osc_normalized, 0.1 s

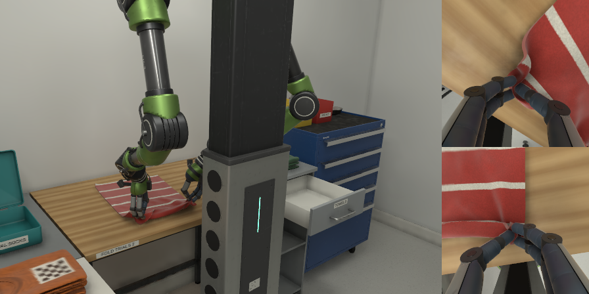R 246 -71 859, 28 -1 -96, -13 -99 -3, 0, tips 0 -10 146, 12 3 147, -12 4 147. L 274 137 834, -1 0 -100, 57 -82 -1, 0, tips 0 8 145, 12 -7 146, -12 -6 146. Base. Camera -926 799 1497, 73 -63 -28, -65 -76 3

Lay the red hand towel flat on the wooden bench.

[-0.006, 0.004, -0.011, 0.007, -0.009, 0.001, 1.00, 0.000, 0.000, 0.000, 0.000, 0.000, 0.000, 0.000, 0.000, 0.000, -0.006, 0.000, -0.012, 0.003, -0.005, 0.006, 0.99, 0.000, 0.000, 0.000, 0.000, 0.000, 0.000, 0.000, 0.000, 0.000, 0.000, 0.000, 0.000]
